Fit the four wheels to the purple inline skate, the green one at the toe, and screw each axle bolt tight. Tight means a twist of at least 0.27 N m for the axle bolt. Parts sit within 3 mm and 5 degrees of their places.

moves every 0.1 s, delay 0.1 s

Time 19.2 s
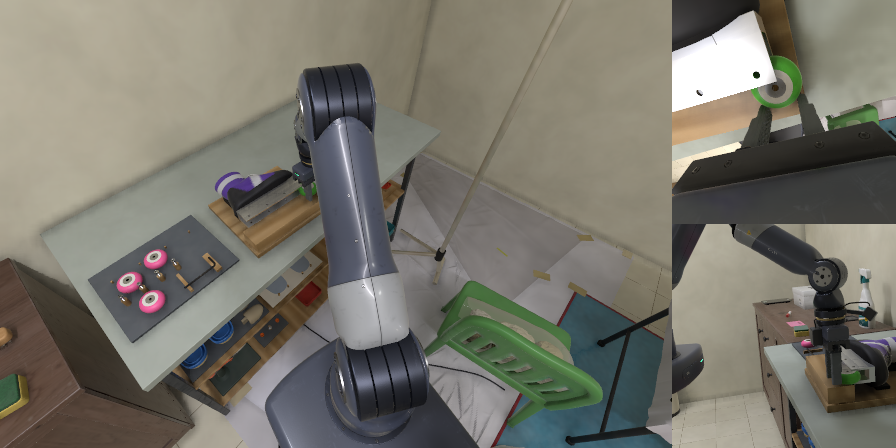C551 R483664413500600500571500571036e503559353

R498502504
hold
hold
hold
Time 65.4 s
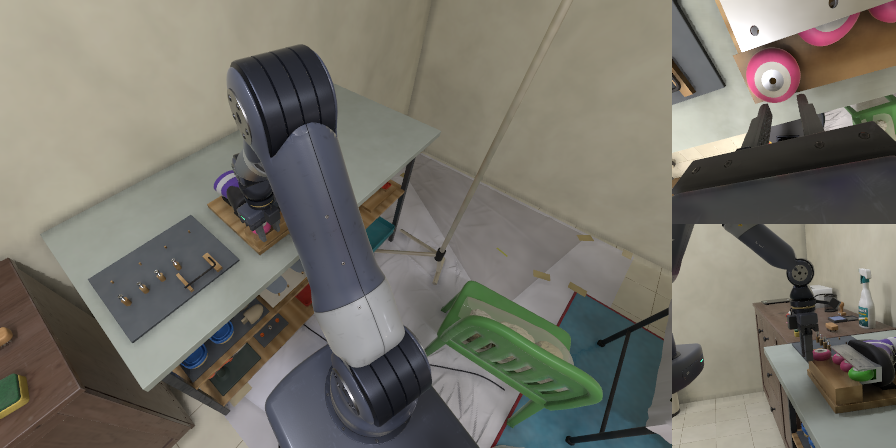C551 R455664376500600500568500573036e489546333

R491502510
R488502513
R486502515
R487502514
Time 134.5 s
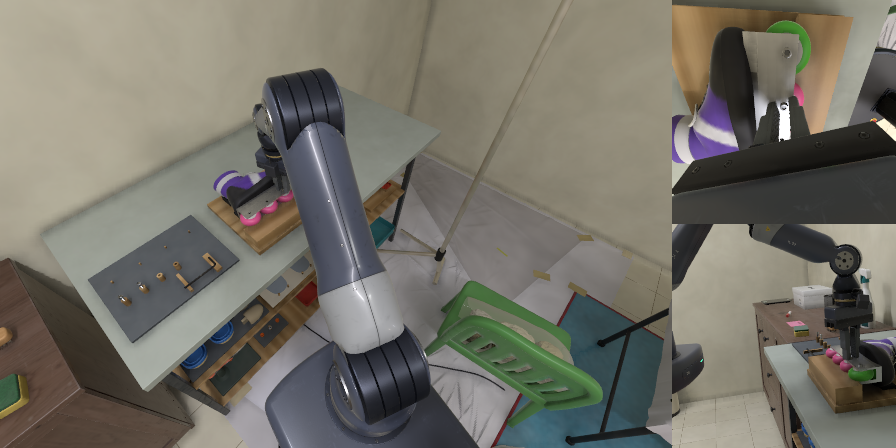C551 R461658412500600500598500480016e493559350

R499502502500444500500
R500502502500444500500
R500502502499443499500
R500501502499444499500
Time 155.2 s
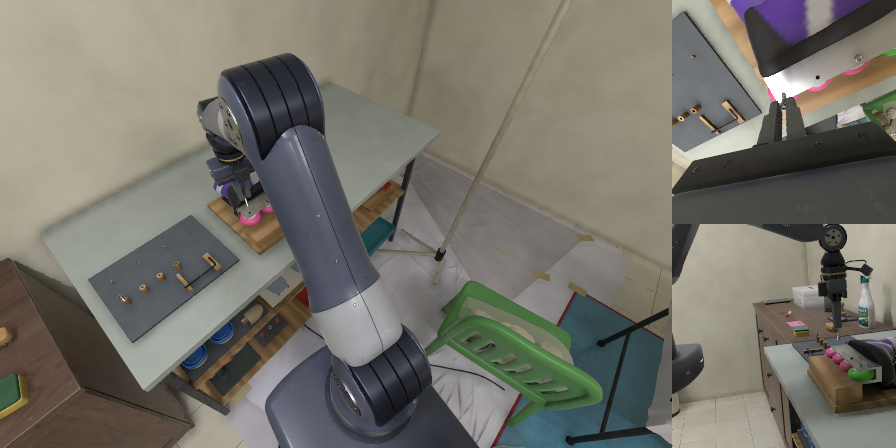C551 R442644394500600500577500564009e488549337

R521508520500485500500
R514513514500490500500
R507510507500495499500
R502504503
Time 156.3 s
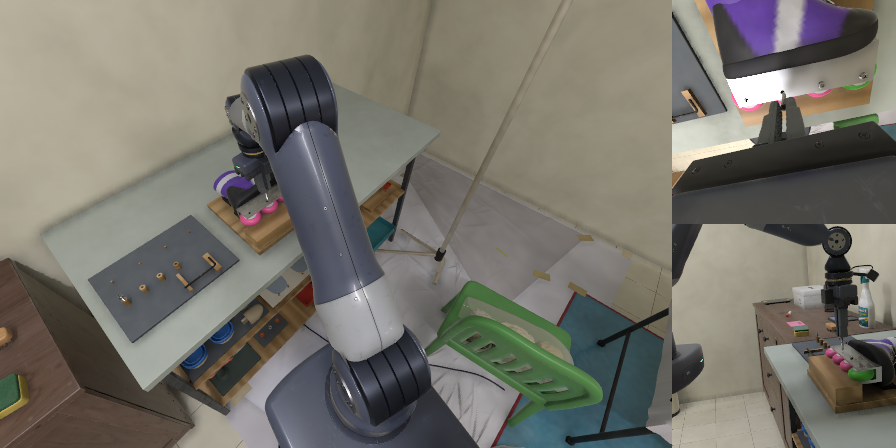C551 R450647401500600501563499578009e490552340

hold
R499506501
R498509500
R499511501499499501500
R500510502
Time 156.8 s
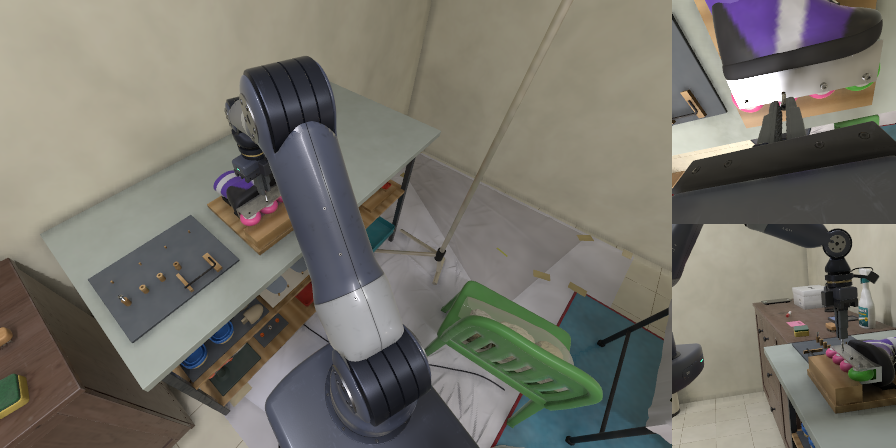C551 R450649400500600500562499578009e489552341

R500507502500500500500
hold
hold
hold
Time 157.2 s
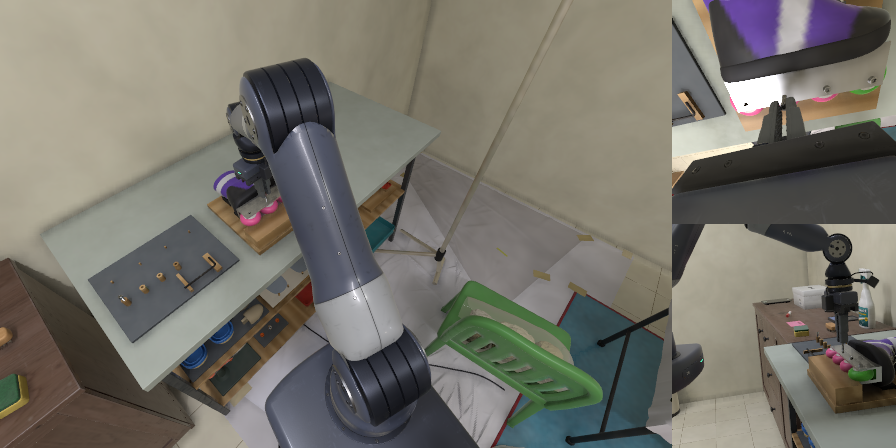C551 R450651400500600501562500578009e489553341

R500506502
R500511502
R500514502
R500514501
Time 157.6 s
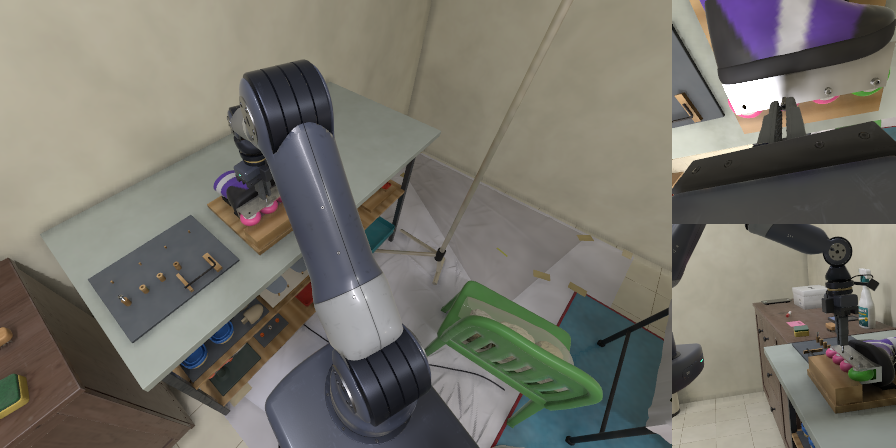C551 R450654400500600500562500578009e488554343

R500511501
R500508502
hold
hold
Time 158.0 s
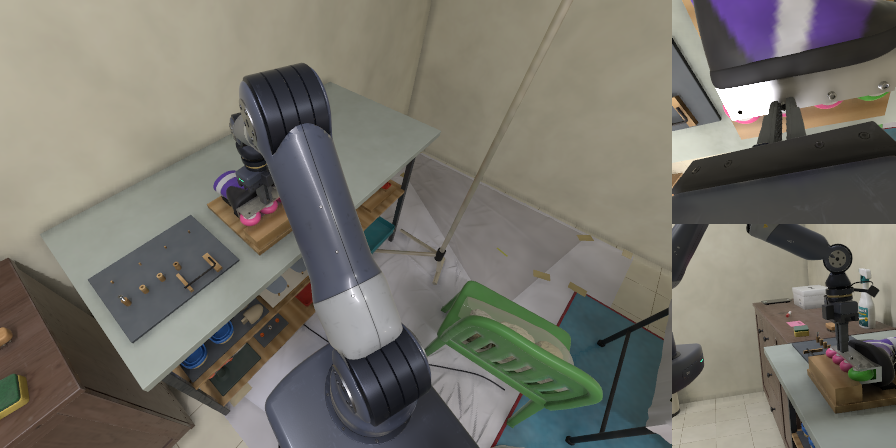C551 R450657400500600501562500578009e488555343

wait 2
R499503501500523500500
R499503502500546500500
R499503502500555501500
R499503502500555501500
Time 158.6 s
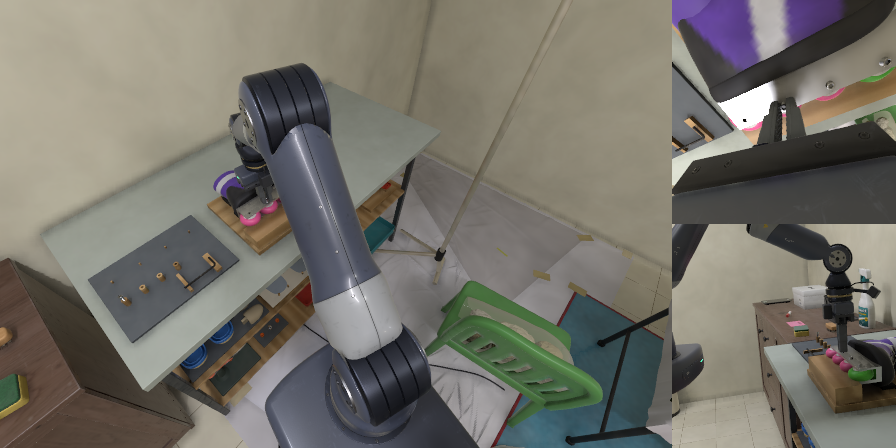C551 R450657400501600501589499545009e488555344

R499503502500555501500
R499503502500556501500
R499503502500556501500
R499503502500556501500
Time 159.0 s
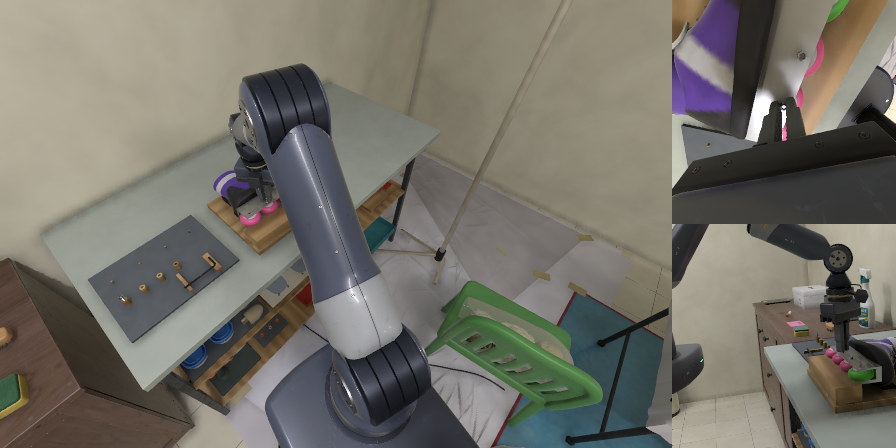C551 R450657400501600500594500465009e488555344

R499503502500555501500
R499503502500557501500
R500503502501557501500
R500503502501556501500
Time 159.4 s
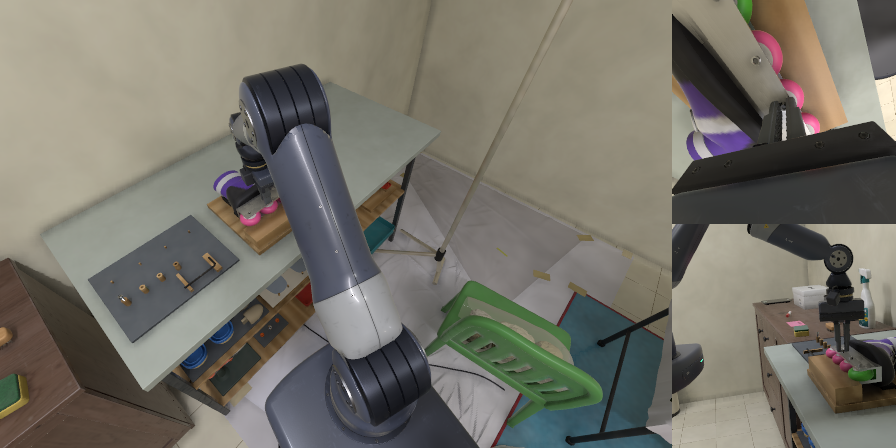C551 R450657400500600500537500407009e488555344

R500503502500556501500
R500503502500555501500
R500503502500556500500
R500503502500552500500
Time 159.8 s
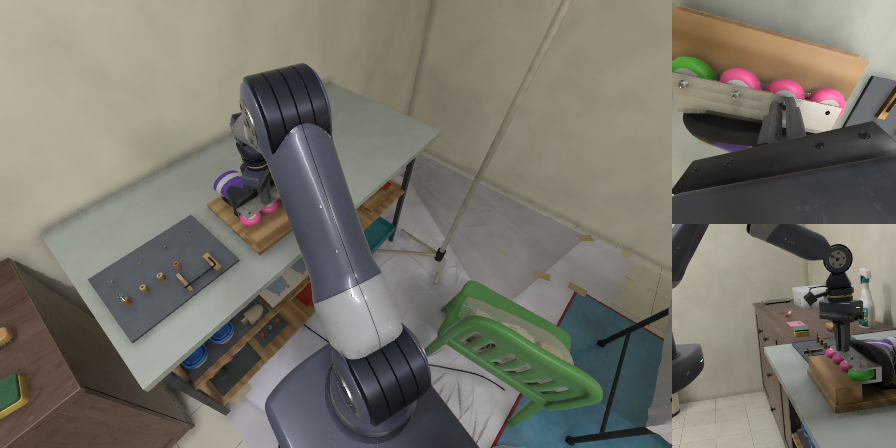C551 R450657401500600500457500410009e488555344

R500503502500533500500
hold
hold
hold
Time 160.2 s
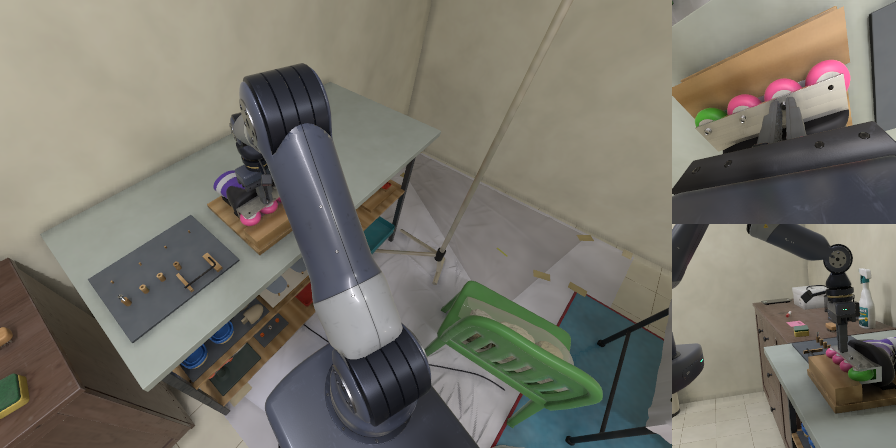C551 R450657401500600500425500434009e488555344

R500503502500500500515
R500503502500500500506
R500502502
hold
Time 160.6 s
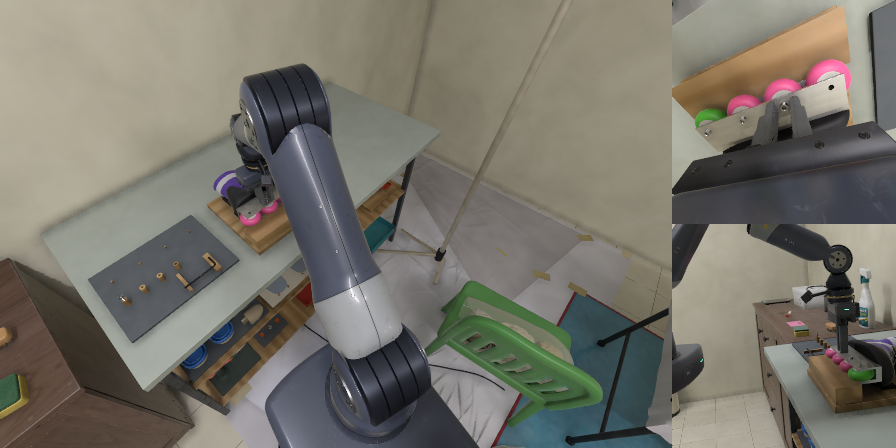C551 R450658401500600500425500434015e488555344

R500501502500487500500
R500502502500466500500
R500502502499452500500
R500502502499447499500
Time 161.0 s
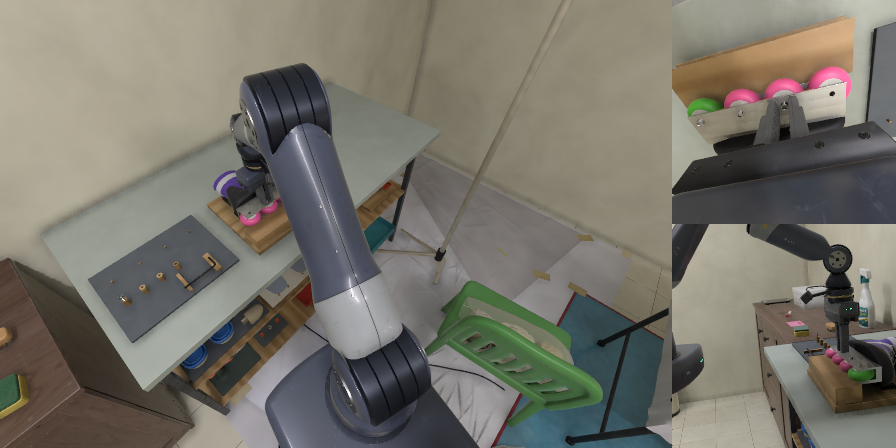C551 R450657401500600501450500413015e488555344

R500502502500446499500
R499502501500445500500
R500501501499446500500
R500501502499446500500
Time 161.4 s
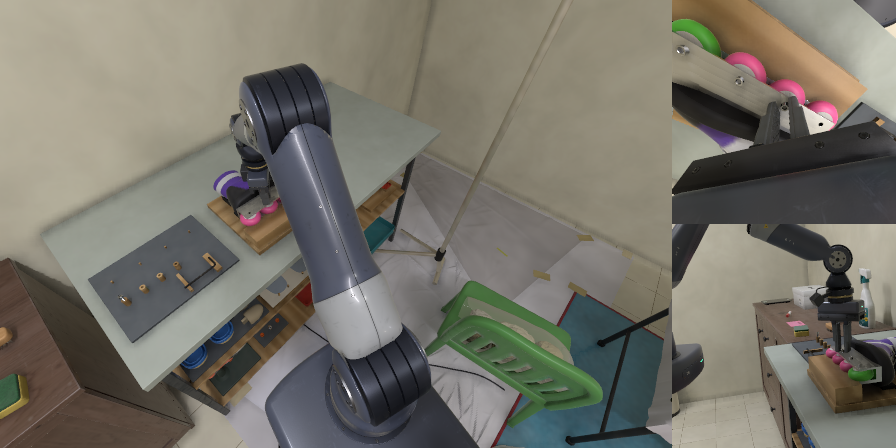C551 R450657400500600501529501404015e488555344

R500502502500447500500
R500502502500446500500
R500502502499446499500
R500502502499446499500
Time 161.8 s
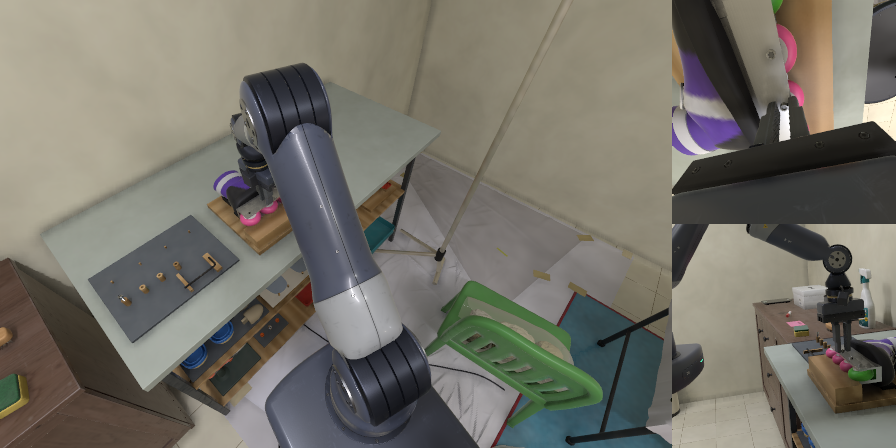C551 R450657401500600501589501454015e488555344

R499502501500446500500
R500502501500447500500
R500502502499446499500
R500502502499446499500
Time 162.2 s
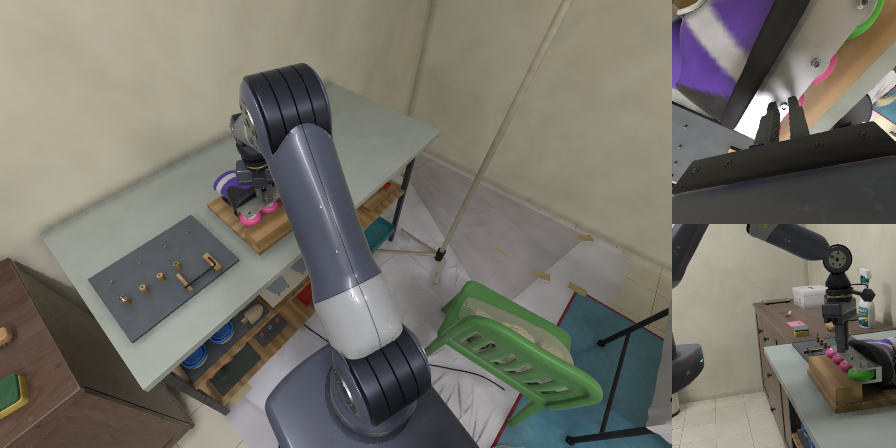C551 R450657400500600500595500532015e488555344

R500502502500446500500
R500502501500446500500
R500502502499446500500
R500502502499446499500
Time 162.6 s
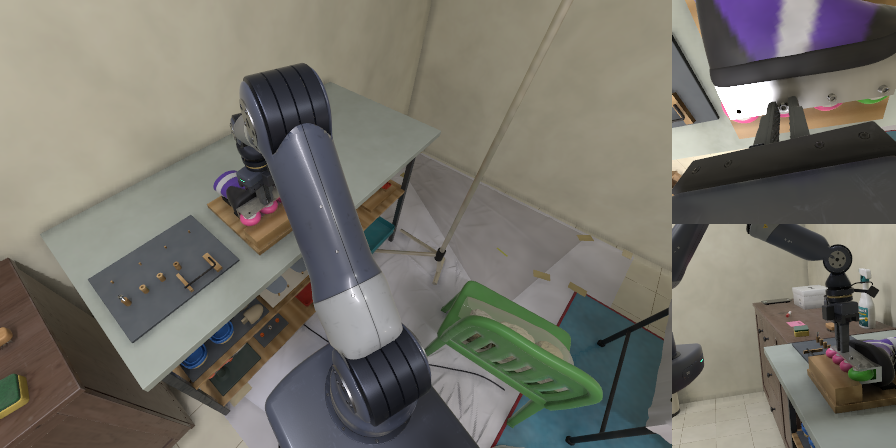C551 R450657400500600500542500591015e488555344

R500502502500447499500
R499501501500446500500
R500501501500445500500
R500502502500446500500
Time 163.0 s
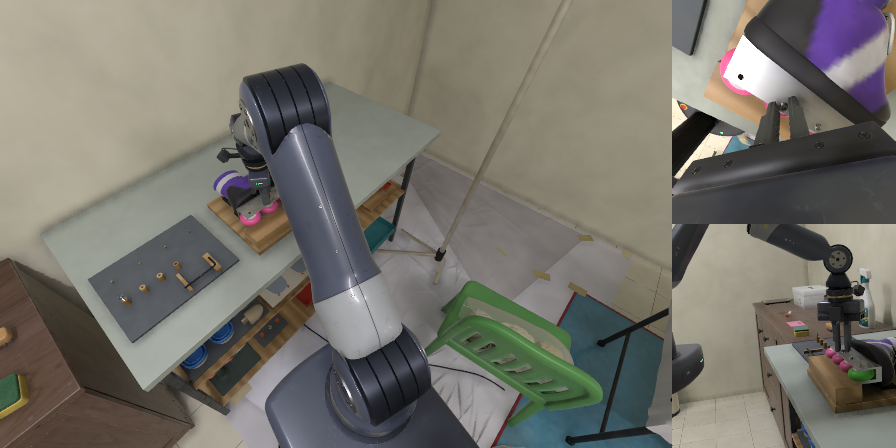C551 R450657400500600500464500593015e488555344

R500502502499446499500
R500502502499446499500
R500502502500447500500
R500502502500446500500
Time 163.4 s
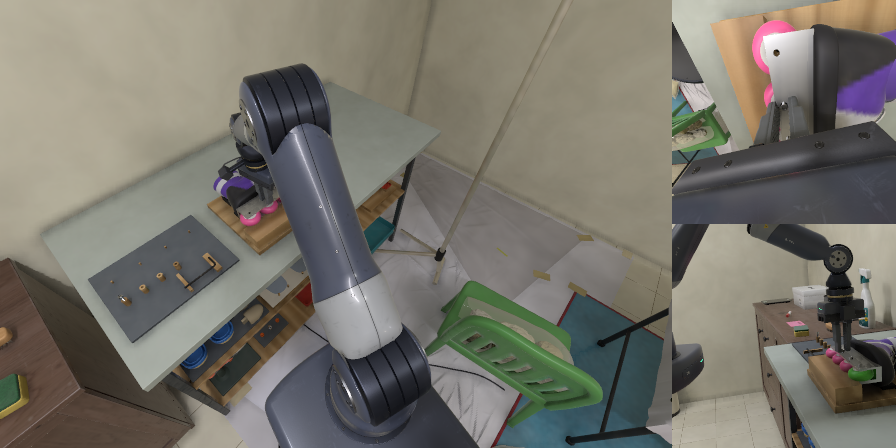C551 R450657400500600500408500538015e488555344

R500502502500458500500
R499502502499479500500
hold
hold
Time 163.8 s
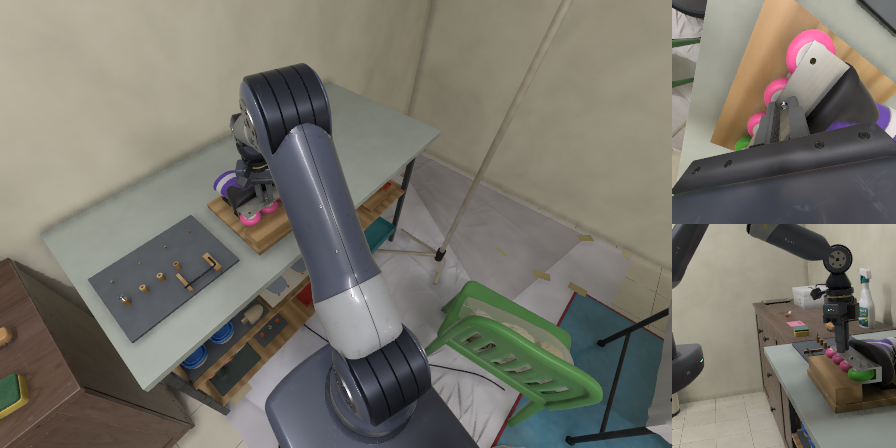C551 R450657401500600500400500491015e488555344

R500502501500500500485
hold
hold
hold
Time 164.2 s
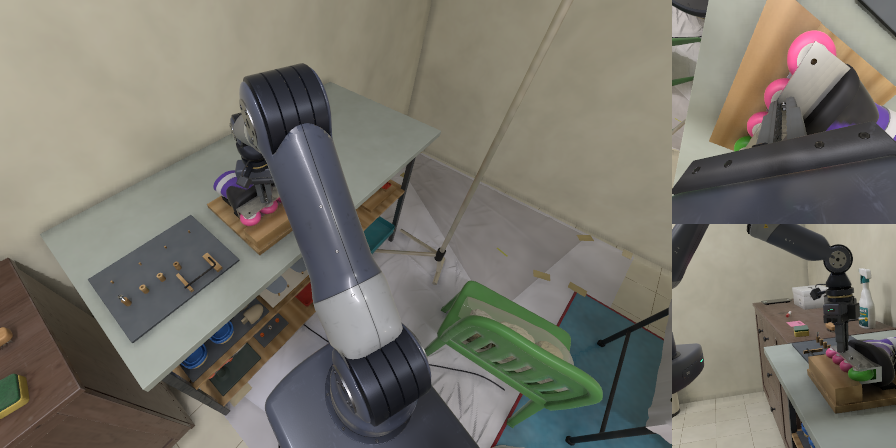C551 R450657400500600500400500490009e488555344

R500501502500512500500
R500501502500534500500
R500501502500549500500
R500501502500553500500
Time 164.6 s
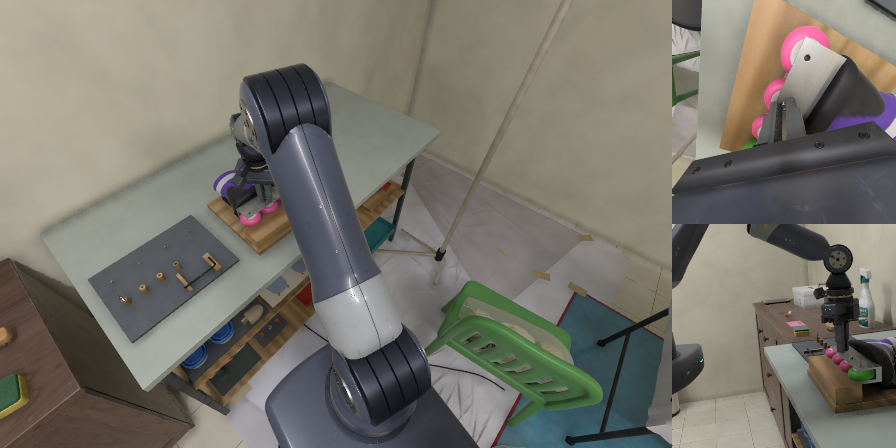C551 R450657400500600500403500523009e488555344

R500501502500554500500
R500501502500554501500
R500501502501554501500
R500501502500554500500
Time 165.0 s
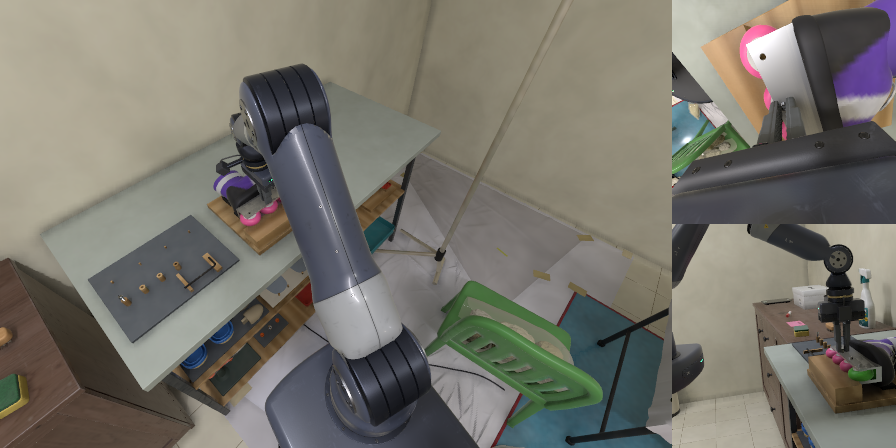C551 R450657400500600500449500586009e488555344

R500501502500554500500
R499501502500554500500
R499501502500553500500
R500501502500554500500
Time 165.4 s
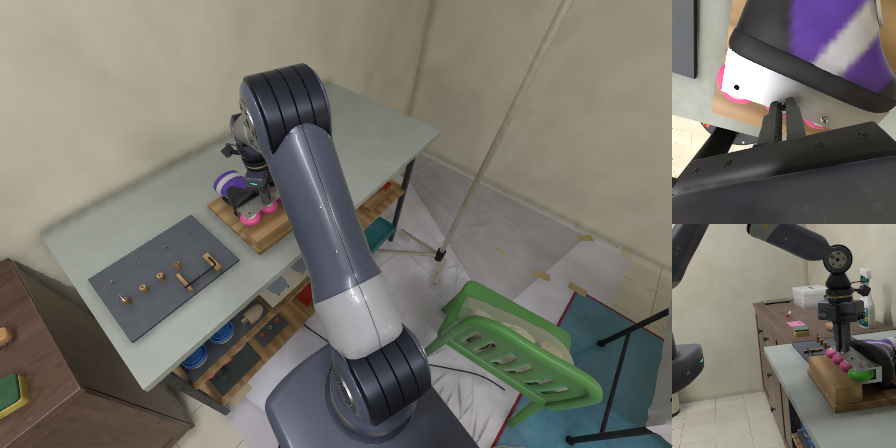C551 R450657400500600500527500596009e488555344

R500502502500554501500
R500502502500554501500
R500502502500554500500
R500501502500554500500
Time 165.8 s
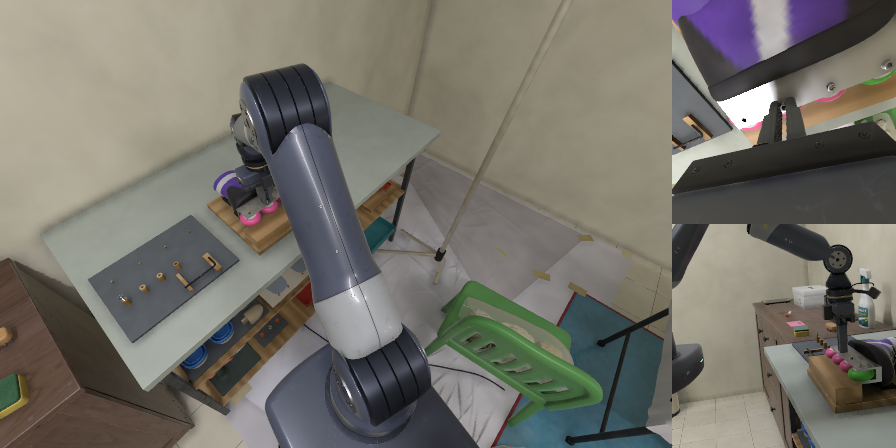C551 R450658400500600500588500547009e488555344

R500501502500554500500
R500502502500554500500
R500501502501554500500
R500501502501554501500
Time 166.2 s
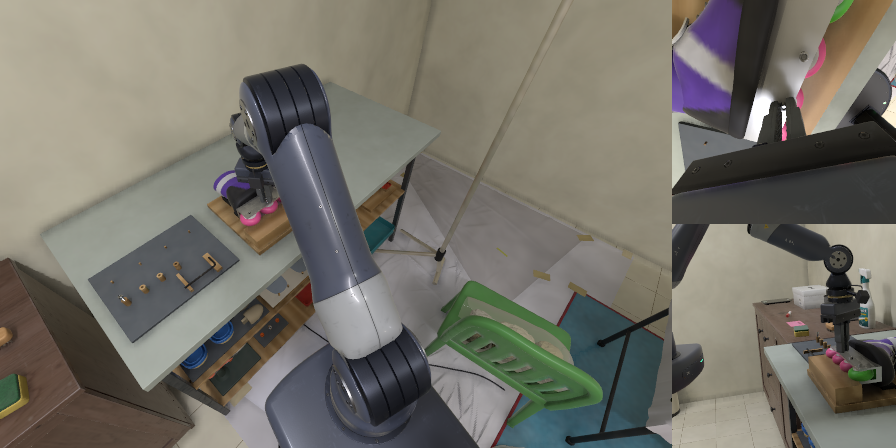C551 R450658400500600500595500469009e488555344

R500501502500554501500
R500501502500554500500
R500502502500554500500
R500502502500554500500
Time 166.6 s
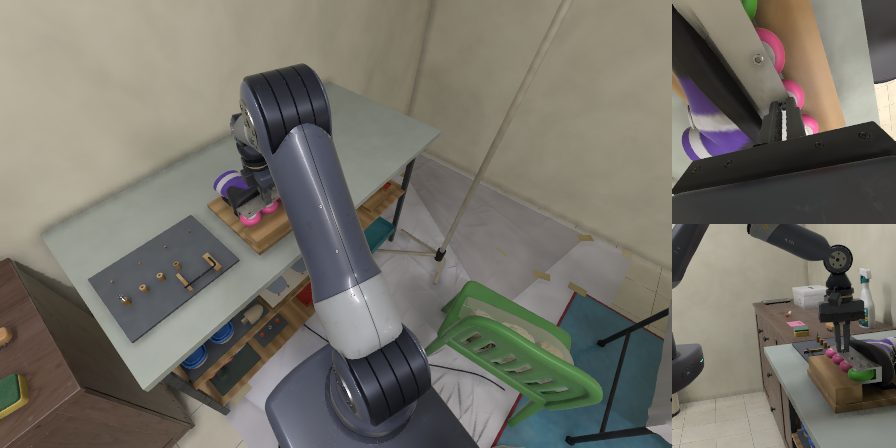C551 R450658400500600500543500410009e488555344

R500502502500553500500
R500502502500553500500
R500501502500554500500
R500502502501555500500
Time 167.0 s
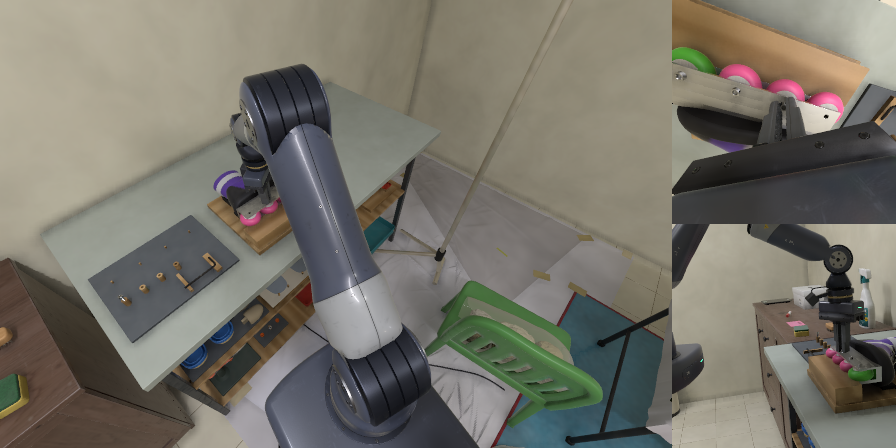C551 R450658400500600500465500406009e488556344

R500502502501542500500
R500501502500521500500
hold
hold
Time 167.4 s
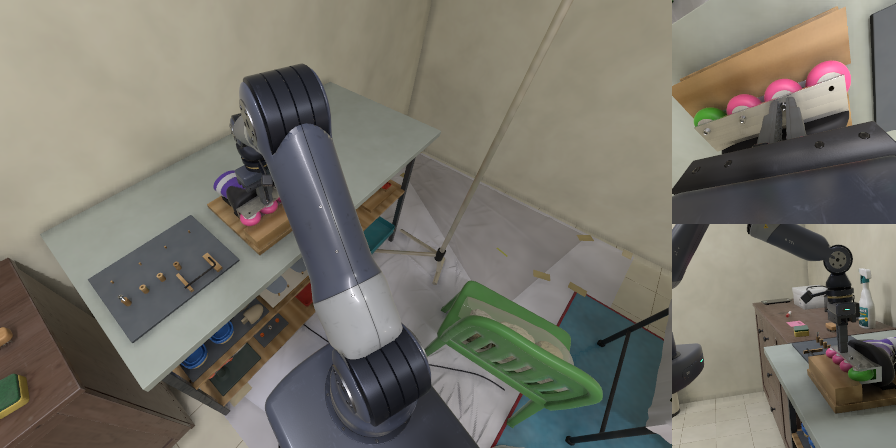C551 R450658401500600500425500434009e488555344

R500501502500500500514
R500501502500500500506
hold
hold
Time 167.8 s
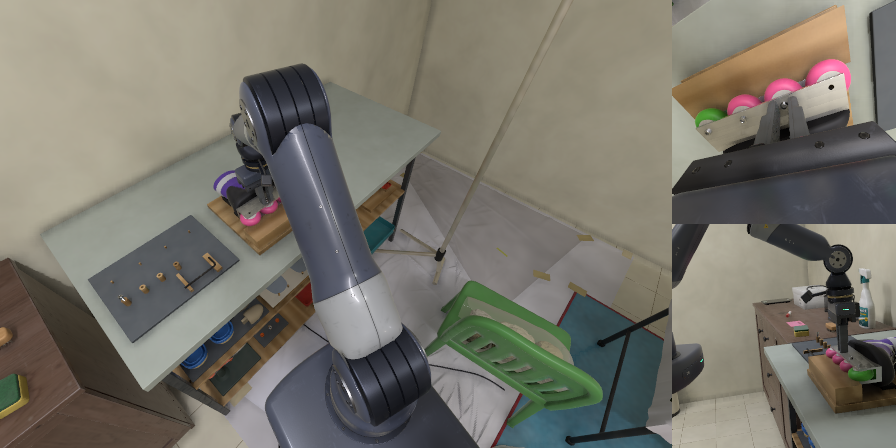C551 R450657401500600500425500434015e488555344

R499503501500496500500
R499503501500476500500
R500502501499456500500
R500501502499446500500
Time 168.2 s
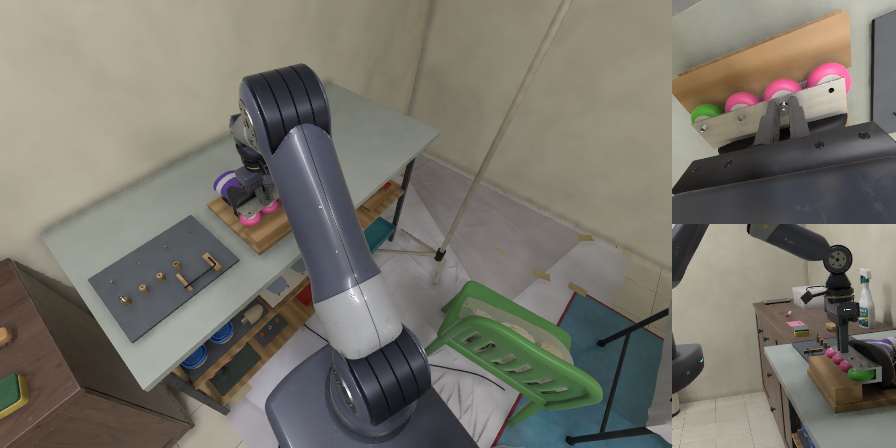C551 R450658400500600501443500418015e488555344

R500502502500444500500
R500502502500444499500
R500502502499444499500
R500502502499444500500
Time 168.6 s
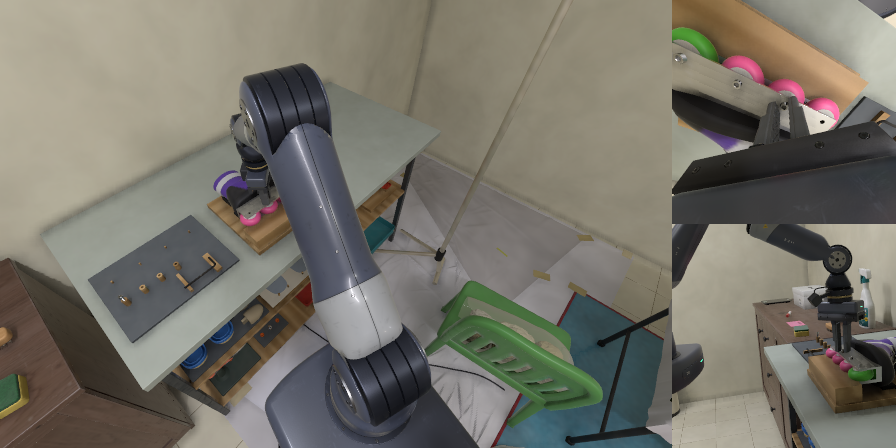C551 R450657400500600501522501402015e488555344

R500502502499444500500
R500502501500444500500
R500502501500444500500
R500501502500444500500
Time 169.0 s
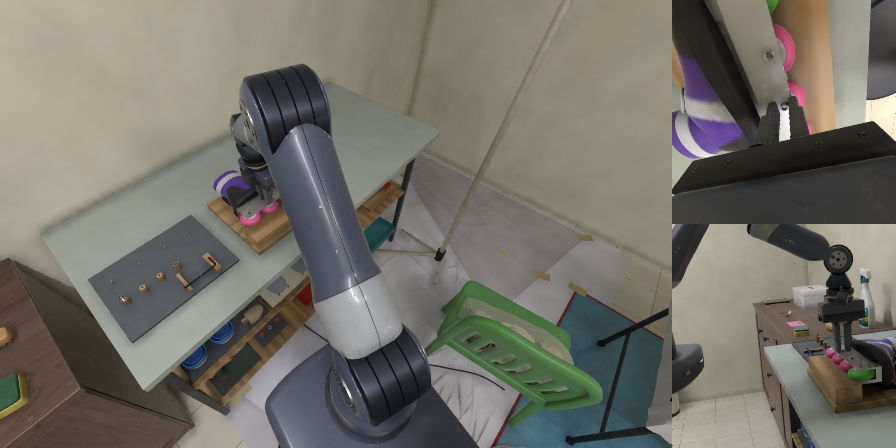C551 R450658400500600500587501451015e488555344

R500502502499444499500
R500502502499444499500
R500502502500443500500
R500502502500444500500
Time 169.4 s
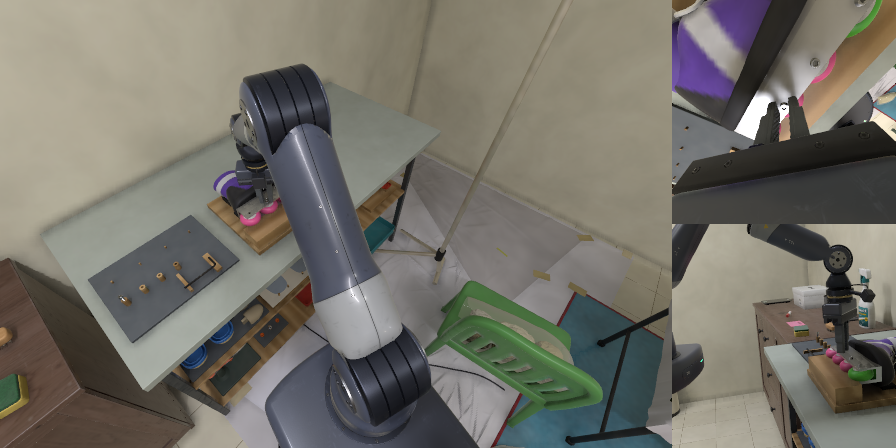C551 R450658401500600500595500531015e488555344

R500502501500444499500
R499502501499444499500
R500502502499444500500
R500502502500444500500
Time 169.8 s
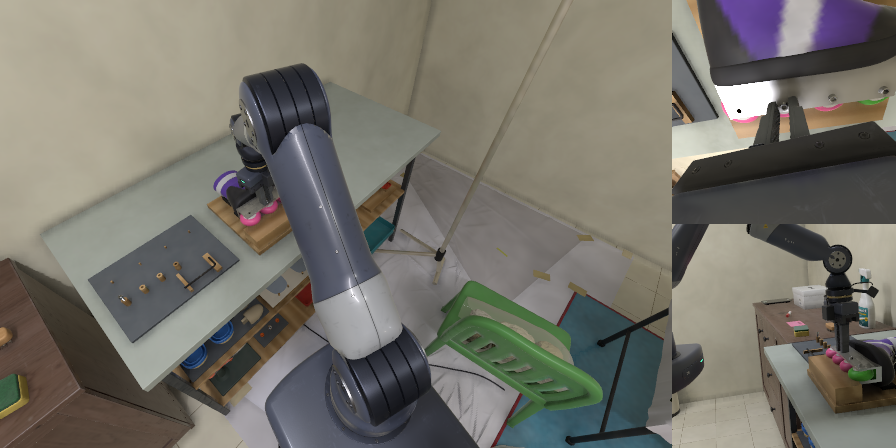C551 R450658400500600500540500592015e488555344

R500502502500444500500
R499501501500445499500
R500502502500445499500
R500502502499444500500
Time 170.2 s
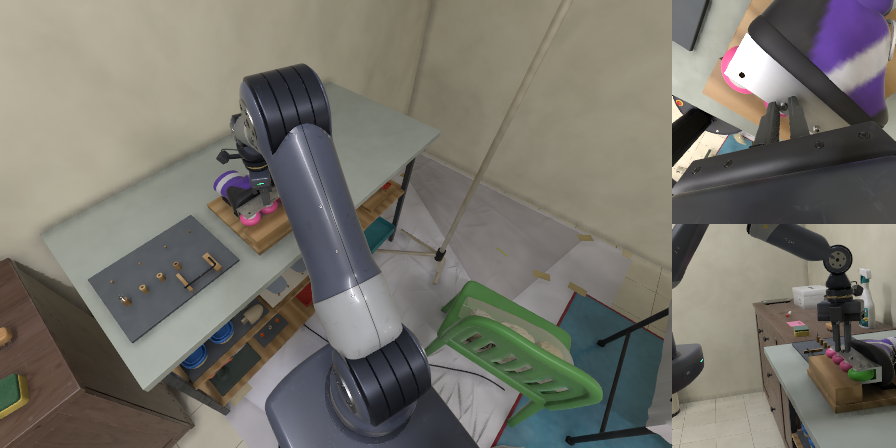C551 R450657400500600501460499591015e488555344

R500502502499443500500
R500502502500444500500
R500502501500448500500
R500502502500467499500
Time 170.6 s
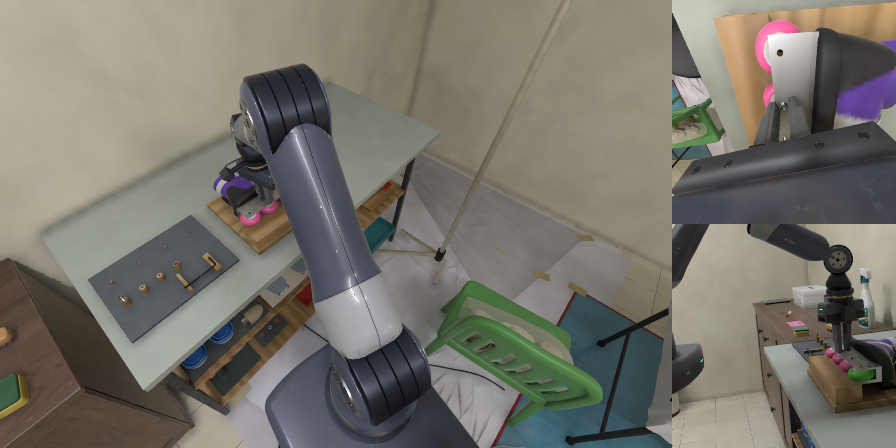C551 R450658400499600500405499531015e488555344

hold
R500502502500498500500
R500501501500500500485
hold
